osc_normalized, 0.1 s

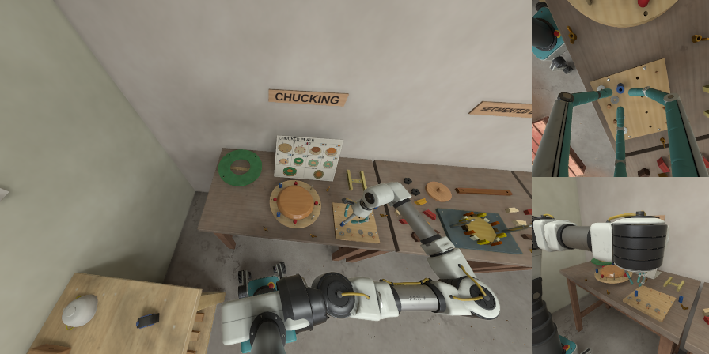R 310 -497 89, 0 1 -100, 44 -90 0, 36, tips 0 -24 200, 21 12 199, -21 12 199. Base. Head -10 58. Camera 86 -24 1006, 52 -9 -85, -17 -98 -1

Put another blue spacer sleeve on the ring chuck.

[0.000, -0.002, -0.047, -0.013, 0.004, 0.000, 0.59, 0.000, 0.000, 0.000, 0.000, 0.000, 0.000, 0.000, 0.000, 0.000, 0.000, 0.000, 0.000, 0.000, 0.000]
